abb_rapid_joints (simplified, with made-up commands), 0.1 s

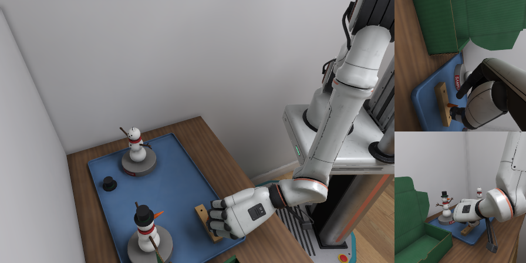R joints -60 35 132 80 -63 -50, 469 307 64, 55 -45 -70, 71 70 11, 10, tips 22 44 176, 22 89 178, 9 62 106, -14 57 93, -30 56 84. Torso joints 583. Base. Camera 544 743 814, -2 -74 -67, -100 2 1
MoveAbsJ [-60.0,34.9,132.2,80.2,-62.8,-50.2], v10, fine, tool0;
g_MoveTo 9.8;
Set_thumb [21.6,44.2,176.5];
Set_index [21.8,88.9,178.4];
Set_middle [9.2,61.6,105.9];
Set_ring [-13.7,57.1,93.4];
Set_little [-29.8,55.6,84.5];
Set_torso [583.2];
Set_base [0.0,0.0,0.0];

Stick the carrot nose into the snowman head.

MoveAbsJ [-58.1,37.2,131.4,78.0,-63.4,-48.4], v150, fine, tool0;
g_MoveTo 9.9;
Set_thumb [21.6,44.1,176.5];
Set_index [21.6,89.2,178.5];
Set_middle [9.2,61.6,106.0];
Set_ring [-13.8,57.1,93.4];
Set_little [-30.3,55.7,84.4];
Set_base [-0.1,0.1,0.0];
